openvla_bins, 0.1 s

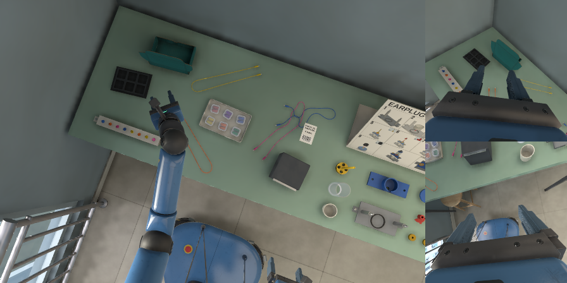R 248 435 1198, 10 -39 92, 92 38 6, 94. L -169 -143 1161, -27 -64 72, 94 -34 4, 50. Base. Camera 2245, 0 -10 -99

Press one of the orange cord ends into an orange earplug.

128 128 129 128 128 128 255 128 129 129 128 128 128 136 128 128 128
